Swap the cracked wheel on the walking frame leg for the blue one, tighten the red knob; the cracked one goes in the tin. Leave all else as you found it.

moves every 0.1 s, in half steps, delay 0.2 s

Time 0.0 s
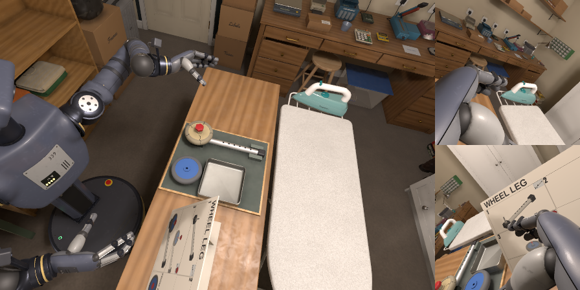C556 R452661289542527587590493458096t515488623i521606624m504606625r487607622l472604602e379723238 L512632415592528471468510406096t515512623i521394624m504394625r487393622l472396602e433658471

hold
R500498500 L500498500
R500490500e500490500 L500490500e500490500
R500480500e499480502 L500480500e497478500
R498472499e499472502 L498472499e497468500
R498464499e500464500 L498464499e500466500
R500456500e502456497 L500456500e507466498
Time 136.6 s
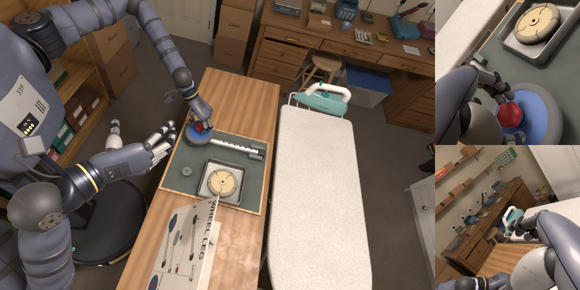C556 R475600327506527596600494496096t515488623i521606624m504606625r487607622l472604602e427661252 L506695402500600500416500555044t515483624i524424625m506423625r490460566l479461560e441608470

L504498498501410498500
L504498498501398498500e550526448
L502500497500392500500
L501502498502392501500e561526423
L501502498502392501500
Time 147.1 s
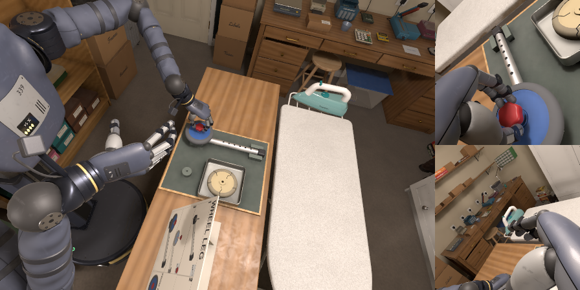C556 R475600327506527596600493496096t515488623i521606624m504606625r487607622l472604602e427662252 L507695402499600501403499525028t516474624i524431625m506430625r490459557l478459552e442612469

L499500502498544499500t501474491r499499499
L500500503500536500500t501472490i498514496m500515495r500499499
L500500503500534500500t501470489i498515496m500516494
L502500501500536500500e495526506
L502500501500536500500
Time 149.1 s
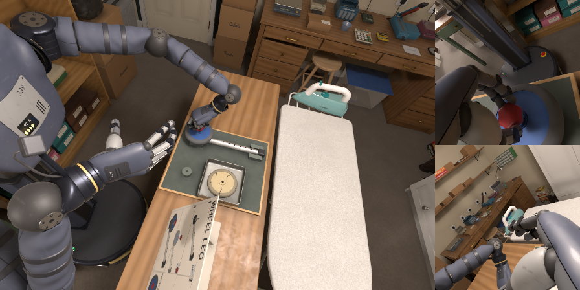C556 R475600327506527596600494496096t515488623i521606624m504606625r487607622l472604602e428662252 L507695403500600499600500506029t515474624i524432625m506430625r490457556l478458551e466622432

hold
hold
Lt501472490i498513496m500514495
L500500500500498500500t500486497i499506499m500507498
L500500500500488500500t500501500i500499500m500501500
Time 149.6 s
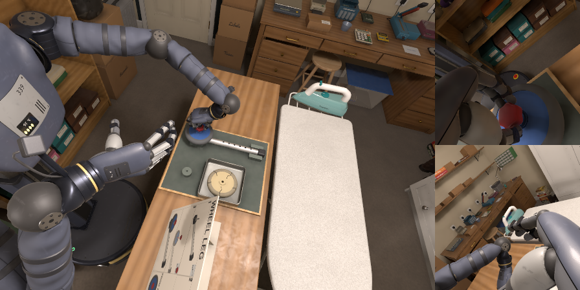C556 R475600327506527596600493496096t515488623i521606624m504606625r487607622l472604602e427662252 L508695403500600500596500472029t514474624i524432625m506430625r490457556l478458551e468620428

L500500500500454500500t500502500i500498500m500499500
L499500502500418500500t501502500i500497500m500498500
L499502502500402500500t501503500i500497500m500497500e480510552
L499500502500400500500t501507500i500494500m500493500r500501502l500501502
L498498503500400500500t500506500r500501504l500501503
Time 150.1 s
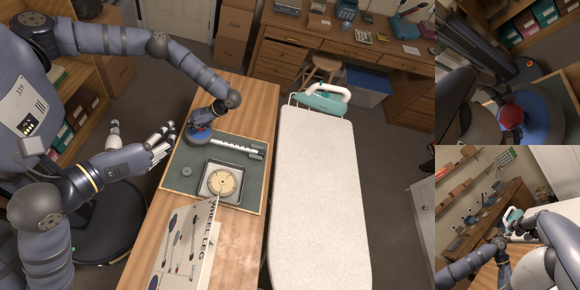C556 R475600327506527596600493496096t515488623i521606624m504606625r487607622l472604602e427661252 L507695403500600500600500506034t514477624i524429625m506428625r490457556l478458551e466622431

L496498502500400500500i500498500m500498500r500503505l501502506e456496587
L497498500498400499500t500501500m500502500r500501506l500501504
L497500500498400499500m500502500r500500504l500500503
L497500500498400499500r500499503l500500502e439484580
L496500499498402499500r500500502
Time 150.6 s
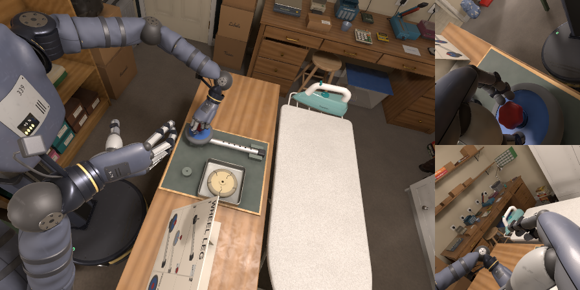C556 R475600327506527596600493496096t515488623i521606624m504606625r487607622l472604602e428662252 L507695403500600501560499580046t515483624i524424625m506422625r490460561l478460555e456622452

L497498498498410499500r500500502
L497500498500420500500l501500501e466468537
L498500499501430498500r500500501
L500500497500444497500e488464513
L500498497498456499500l500501501
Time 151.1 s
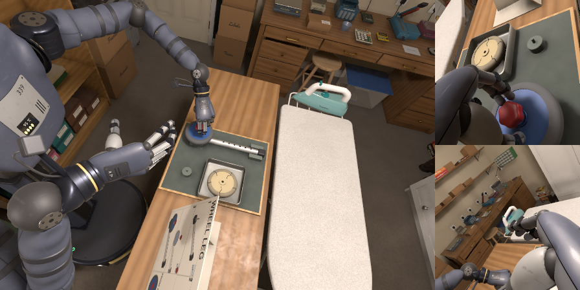C556 R475600327506527596600493496096t515488623i521606624m504606625r487607622l472604602e427662252 L507695403499600501467499594045t515483624i524424625m506424625r490459565l478460558e443616468

L498500499500458500500e507464498
L498500499500458500500
L498498499499456502500
L498500499499452502500
L501500498500450500500e495522504
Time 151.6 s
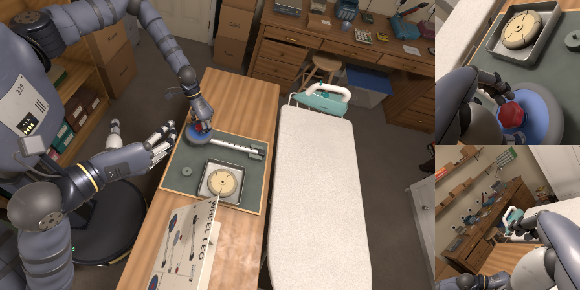C556 R475600327506527596600493496096t515488623i521606624m504606625r487607622l472604602e427661252 L507695402500600500428500570045t515483624i524424625m506424625r490460566l479461560e442607469

L503500500501450498500
L503500500500438500500
L501500498500418500500e524526478
L501500498502404501500
L502500497503400500500
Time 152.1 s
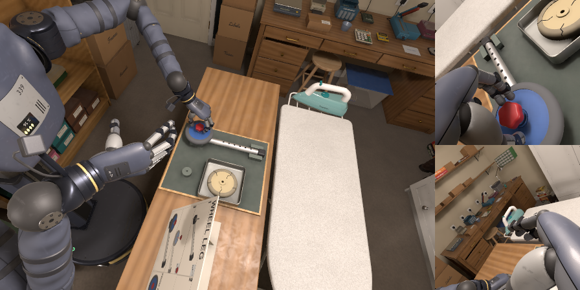C556 R475600327506527596600493496096t515488623i521606624m504606625r487607622l472604602e427661252 L507695402500600500404500526045t515483624i524424625m506424625r490460566l479461560e441613470

L502500497503398500500e556522437
L501500498500398500500
L503500500502400501500
L500502500502400501500e543526427
L498502499502422501500
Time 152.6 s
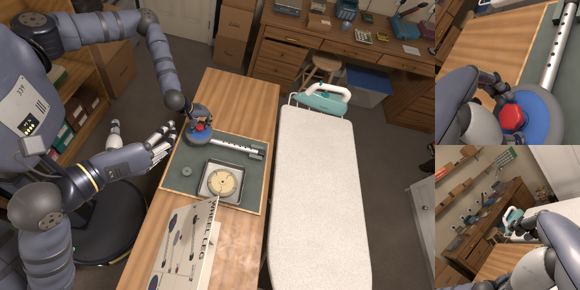C556 R475600327506527596600494496096t515488623i521606624m504606625r487607622l472604602e428661252 L507695402501600499422500437045t515483624i524424625m506424625r490460566l479461560e454620456

L498502499500464503500
L498500499500492503500
hold
hold
L500500500t500492500i500508500m500509500
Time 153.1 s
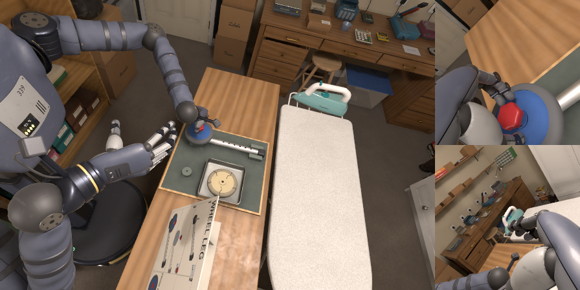C556 R476600327506527596600494496096t515488623i521606624m504606625r487607622l472604602e428662252 L508695402501600500466500406045t515483624i524424625m506424625r490460566l479461560e460625445

L500500500500504500500t501496500i500502500m500502500
L500500500500506500500t502482497i499508499m500508498r500500498l500499498
L500500500500512500500t500496500i500505500m500501500r500501500l501500500
L500500500500546500500t500503500m501500500r500500501
L499500502500582500500t500487497i499506499m500507498r500500499l501500500e470472558
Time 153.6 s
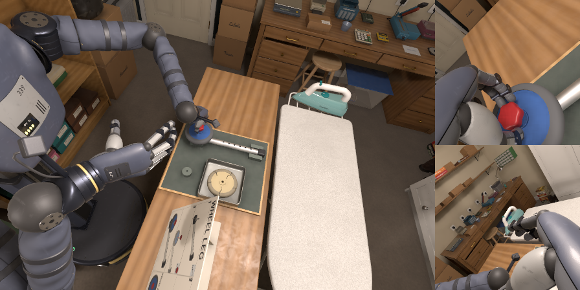C556 R475600327506527596600494496096t515488623i521606624m504606625r487607622l472604602e428662252 L507695402500600500464500407033t515476624i524429625m506428625r490460566l478461559e460624445

L497500500499598502500t503469490i498513496m500515495r500500497l500500498
L496500499499602502500t504457481i497519493m499520492r500500497
L496500502498602499500r500500497l501500497e446474567
L498500503498600499500t503458481i498521493m499522491r500500497
L498502503498596499500t503460481r500500497l501499498
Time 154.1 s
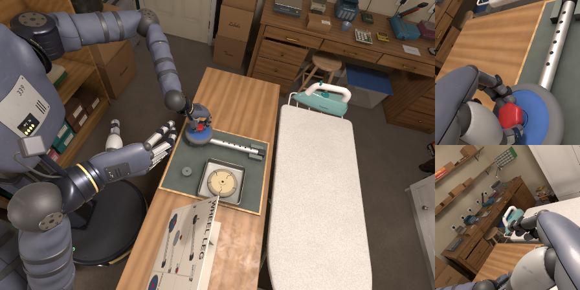C556 R475600327506527596600494496096t515488623i521606624m504606625r487607622l472604602e428662252 L507695402499600500411499454028t517474624i523432625m506430625r490460563l479461558e452619459

L498502503497592500500t502463483i498520493m500520492r500500497l500500498e465470534
L499502502499576502500t501466486i497517494m500518493l500500498
L499500502500556500500t500470488i497516495m500517494r500499497l500500498e499464504
L499500502498548499500t500471490i498515496m500516495l500499498
L499502502497546500500t500473490i498514496m500515495
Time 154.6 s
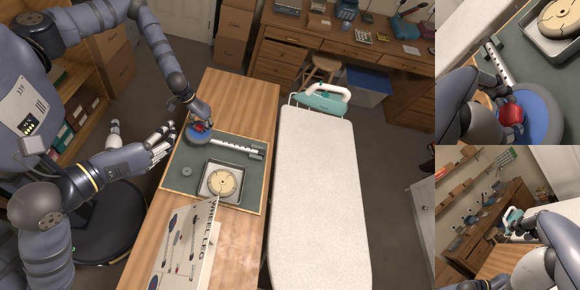C556 R475600327506527596600493496096t515488623i521606624m504606625r487607622l472604602e427662252 L507695402500600501408499538028t517473624i524432625m506430625r490460559l479461554e441611470

L500502503499542502500t500474491r499499499l500499499
L502500504500538500500t500475491i498513496m500515495l500499499e508498493
L500500503500538500500t500474491r500499499
Re500500500 L500502503500538500500t500473491i498514496r500499499l500499499e490542510
L500502503500538500500t500471489m500516494
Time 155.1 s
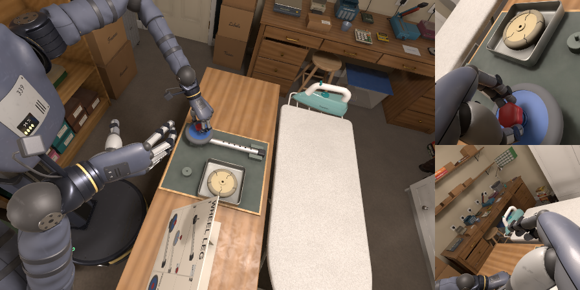C556 R475600327506527596600493496096t515488623i521606624m504606625r487607622l472604602e427662252 L506695402500600500431500573028t516474624i524432625m506430625r490459557l478459552e443604468

L500500503500540500500e492546504
L502500501500558500500t501470489i498515496m500517494r500499500e499562494
L502500504500578500500t501469488i498516495
L502500504500590500500t501468488
L503502502500598500500t501469488
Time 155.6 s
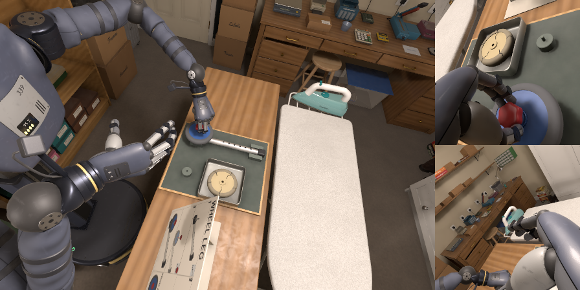C556 R475600327506527596600493496096t515488623i521606624m504606625r487607622l472604602e427662252 L506695402500600500468500595028t516474624i523432625m506430625r490458556l478458551e442617469

L504502501502600501500
L503502500502600501500e561512416
L502500501502592501500
L502500501502574501500
L503500500502564501500e531492441
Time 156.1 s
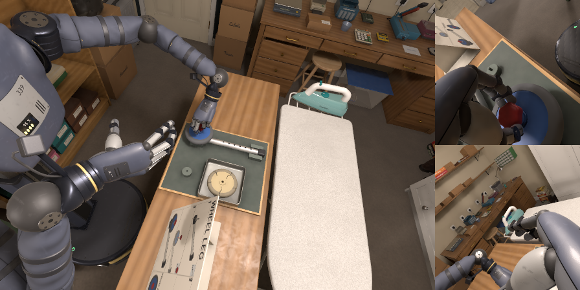C556 R475600327506527596600493496096t515488623i521606624m504606625r487607622l472604602e428662252 L507695403501600499555500584028t516474624i524432625m507430625r490457556l478458551e456624452

L502500501503562500500t498469489
L502500501503562500500
L502500501502560501500e519492454
L502500501502544501500t494470488m500515494
L500500503502520501500t492471489i499516496m500514495
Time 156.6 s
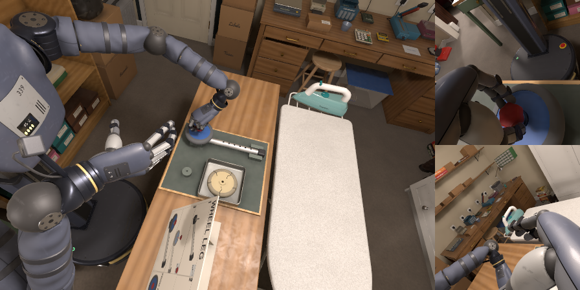C556 R475600327506527596600493496096t515488623i521606624m504606625r487607622l472604602e428662252 L507695403500600499594500534028t520474624i523431625m506431625r490457556l478458551e464623437

Lt489473489m500513495
Lt488472489
Lt491473490i499516495
L500500500501500498500t494487496i499507498m501506498
L500500500501496498500t501500500i499499500m501500500
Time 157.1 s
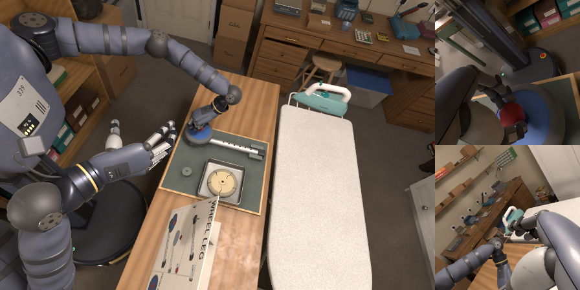C556 R475600327506527596600493496096t515488623i521606624m504606625r487607622l472604602e428662252 L507695403499600500599501516027t523473624i523431626m505432625r490457556l478458551e466622432

L500500500500492500500t501502500i499498500m500499500
L500500500500492500500t500503500i500497500m500498500
L500496503500492500500t500503500i500496500m500497500
L499492502500494500500t497509500i500492500m501491500r500501502l500501502
L500478500500496500500t495516500i500485500m501482499r500503504l500501503
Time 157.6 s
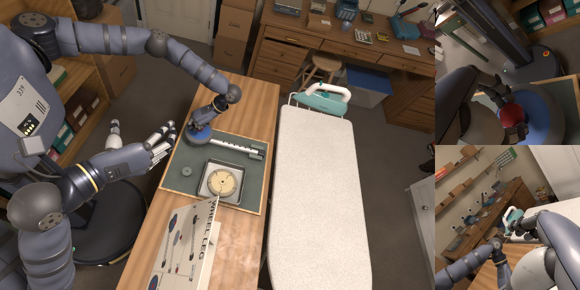C556 R475600327506527596600493496096t515488623i521606624m504606625r487607622l472604602e428662252 L507695403500600500598500521032t523476624i523428626m505429625r490457556l478458551e466623433

L500462500t494522501i500480500m501476500r500502506l501502506
L493444500498498499500t496523500i500476499m500476500r500501503l500501504
L484432498500494500500t497521498i500482498m500483500r500500502l500500503e488462536
L464434501500484500500r500500502l500500502e481460553
L443444503500474500500e462466576
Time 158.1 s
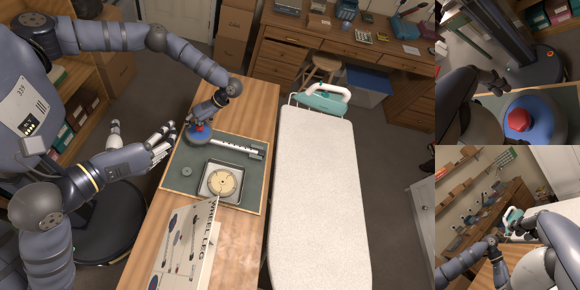C556 R476600327506527596600494496096t515488623i521606624m504606625r487607622l472604602e428662252 L507687403500600500597500525082t517500625i523403626m506402626r490460562l478460556e465619438

L430452504499470502500r500500502
L429456503499468502500r500500502l501500501
L437464501499472502500r500500502
L453474500499478502500t499500500r500500502
L471486499499486502500l500501501
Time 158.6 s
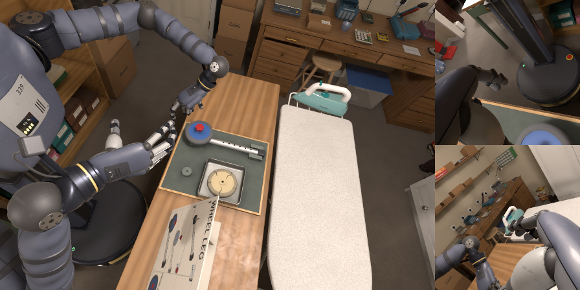C556 R475600327505527596600493496096t515488623i521606624m504606625r487607622l472604602e427662252 L492671403501600500588499547096t516512623i523394624m506394625r490460564l478460558e454610457

L488494499
hold
hold
hold
hold
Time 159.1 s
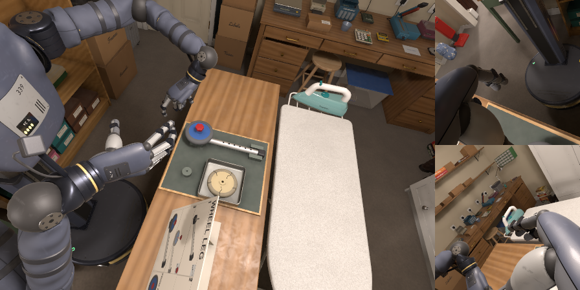C556 R475600327506527596600494496096t515488623i521606624m504606625r487607622l472604602e427661252 L485667403500600500583500556096t515512623i523394624m506394625r490460566l479461560e448609463

hold
hold
hold
hold
hold
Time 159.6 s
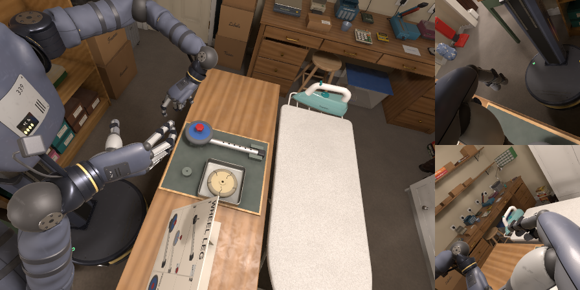C556 R475600327506527596600493496096t515488623i521606624m504606625r487607622l472604602e427661252 L485667403500600500583500556096t515512623i523394624m506394625r490460566l479461560e448609463

hold
hold
hold
hold
hold
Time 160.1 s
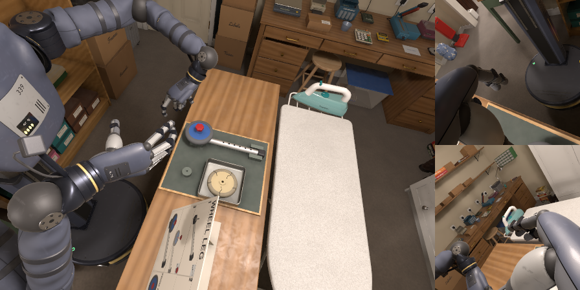C556 R475600327506527596600493496096t515488623i521606624m504606625r487607622l472604602e427661252 L485668403500600500583500556096t515512623i523394624m506394625r490460566l479461560e448609463

done
